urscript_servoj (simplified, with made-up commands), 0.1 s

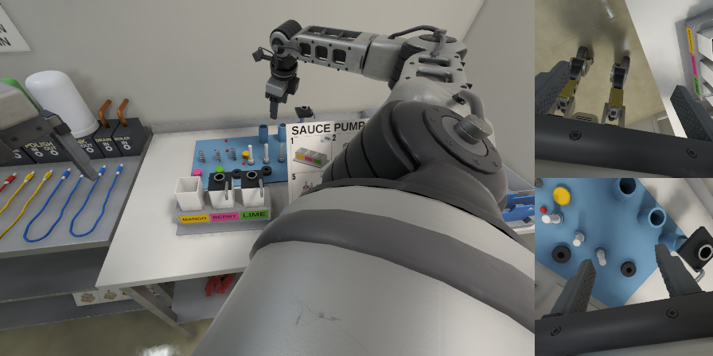R joints 111 95 -112 84 -104 76 -13, 362 -643 204, 18 -24 -95, 4 -97 25, 65. L joints 117 -1 -99 80 -62 86 -102, 396 -78 335, 0 0 -100, 0 -100 0, 110. Torso joints 467. Base. Head -61 46. Camera 80 -70 541, 34 -61 -72, -87 -49 0
right: servoj([1.9369, 1.6618, -1.9578, 1.4698, -1.8139, 1.3204, -0.2217])
right: rq_move(104)
left: servoj([2.0390, -0.0089, -1.7264, 1.3981, -1.0821, 1.5071, -1.7858])
left: rq_move(0)
set_torso([0.467])
set_base([0.000, 0.000, 0.0000])
set_head([-1.0574, 0.7978])

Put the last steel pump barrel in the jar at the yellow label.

right: servoj([1.9231, 1.6490, -1.9559, 1.3738, -1.7880, 1.2914, -0.1387])
